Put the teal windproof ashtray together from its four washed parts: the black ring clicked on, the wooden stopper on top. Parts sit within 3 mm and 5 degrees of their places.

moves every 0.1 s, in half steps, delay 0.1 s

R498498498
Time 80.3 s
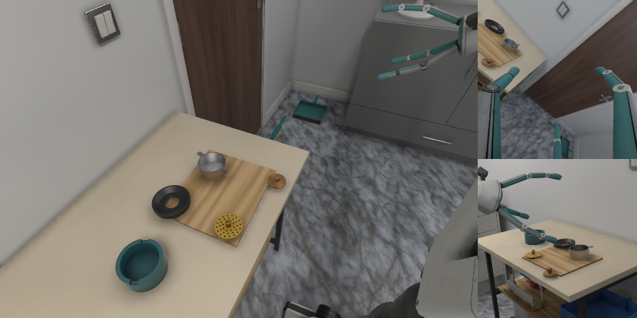C546 R595581430421539547537469588175t500404700i583548700m417548700e647611327

R485500496500498498500t500506500i495497500m505497500
R468504493499498494500t500512500i490494500m510494500
R437512488500494486500t500512500i490494500m510494500
R406520481498492478500t500511500i491495500m509495500
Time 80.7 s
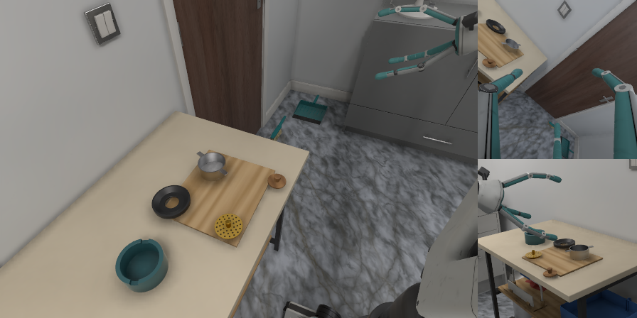C546 R591582429421541546535469588156t500416700i573542700m427542700e647611328

R383530477500490474500t500511500i490495500m510495500
R372536475499488470500t500511500i491495500m509495500
R368542474499486470500t500511500i491495500m509495500
R368544474499486470500t500511500i491494500m509494500e504488570
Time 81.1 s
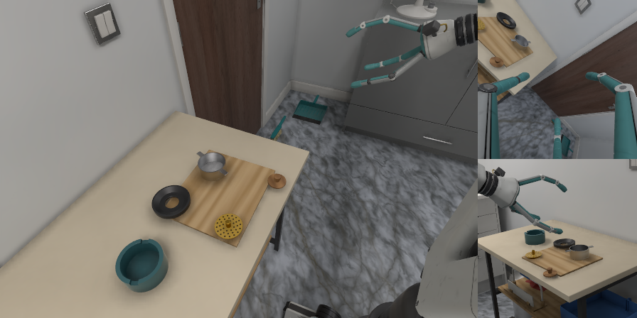C546 R571589425426554541524464590129t500430700i562536700m438536700e649609333

R368546474497488470500t500511500i491494500m509494500e496488584
R368548474497488470500t500500499i499500500m501500500e490484599
R368550474499488470500t500516499i480489499m520489499e484478612
R370552473499486470500t500503500i498499500m502499500e474474624
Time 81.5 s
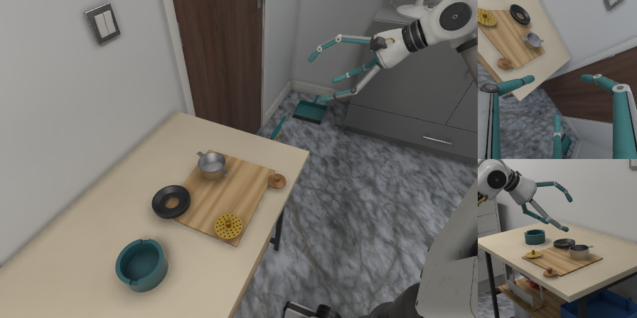C546 R552597421433565536513463592113t500438699i555532700m445532700e648608344

R370552473499486470500t500503501i498499500m502499500e457472633
R370554473497486470500t500495500i506503500m494503500e440468640
R370556473497486468500e420468637
R372556473497488468500e400472628
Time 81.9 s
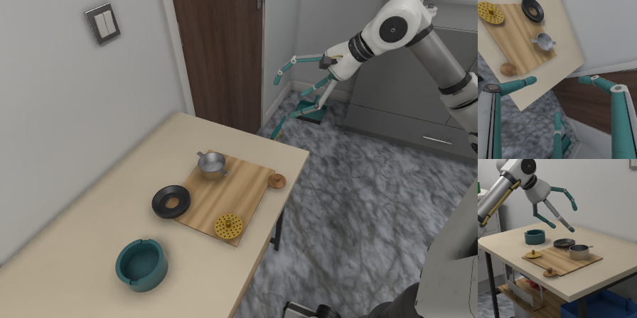C546 R531607417443577530499463593102t500443700i550529700m450529700e642604366

R372556473499488470500e381480613
R371558471499486470500e363492590
R371558469499486472500e359488578
R369556469498488474500e361484564
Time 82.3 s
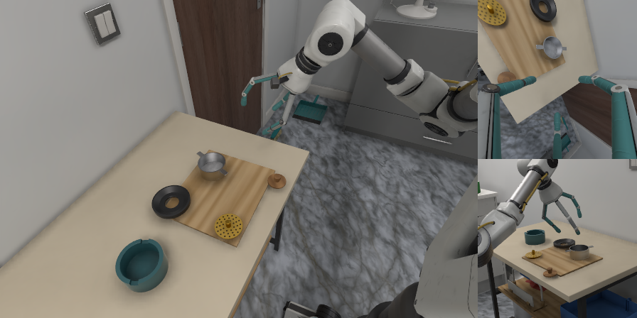C546 R507619412458587526484465592103t500442699i550529700m450529700e615600390

R371556469499490480500e375480551
R375556470e386496523
R384554471
R394548473
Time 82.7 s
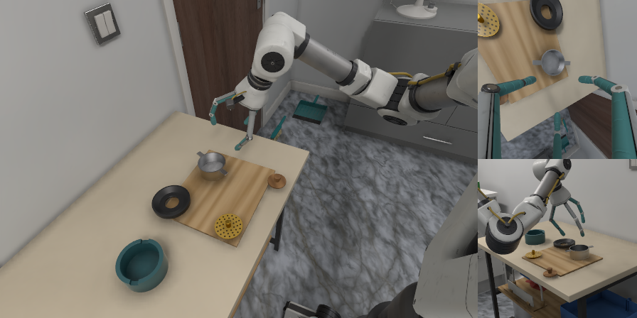C546 R487629407465591524478468592103t500442699i550529700m450529700e594599395

R411536476e433502499
R434524483e454492506
R460512489
hold
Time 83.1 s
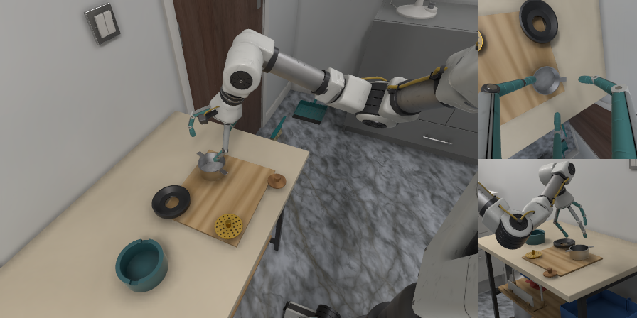C546 R474635405465591524478467592103t500442699i550529700m450529700e583599395

hold
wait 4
R501496496
hold
R501496496
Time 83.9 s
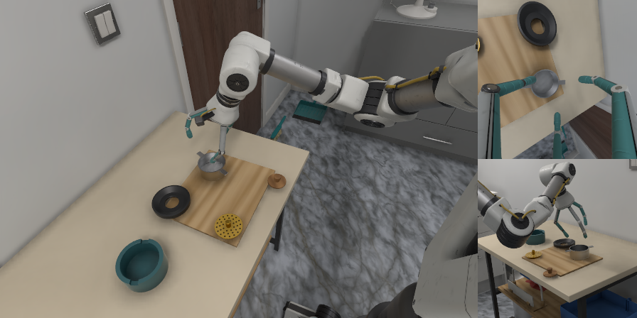C546 R473635404465591523477467592103t500442699i550529700m450529700e583599395

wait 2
R497510496494500489500
R493526497486502478500e459484509
R489540498479502469500e440470516
R488546500476502466500e435462521
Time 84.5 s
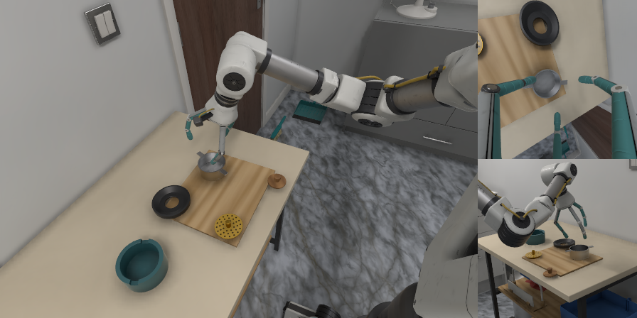C546 R473637404469593521476471593103t500442699i550529700m450529700e580598395

R490548502476502464500e430458520
R492546501476502464500e430458516
R494544501479502469500e439462510
R496540501484502476500t500503500i498499500m502499500e454474504
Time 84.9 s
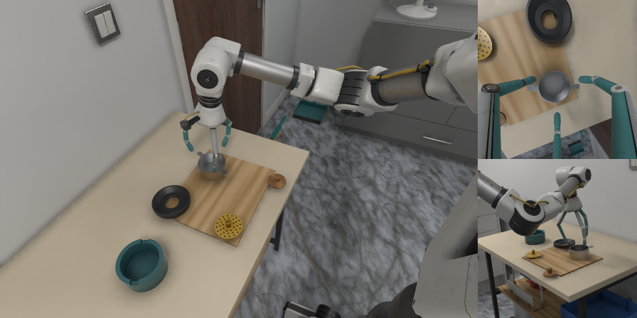C546 R473646403489599507473490596103t500442699i550529700m450529700e568592398

R498532498t500509500i493496500m507496500
R500524498t500513500i490494500m510494500
R502514498t500512500i490494500m510494500
R502506498500500500500t500501500i499499500m501499500
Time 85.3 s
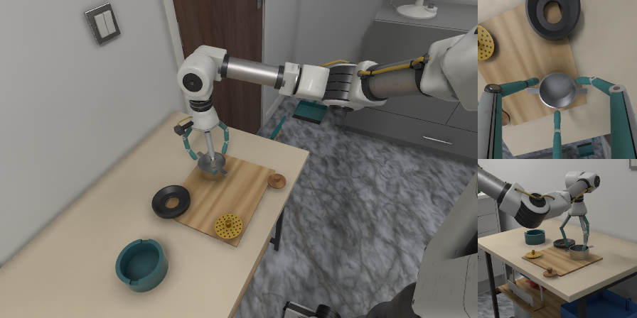C546 R473652403500600500474500596083t500454699i542524700m458524700e562589398

Rt500506499i492495499m509495499
Rt500507499i491495499m510494499
Rt500508500i490495499
Rt500507500i490495499m510494499
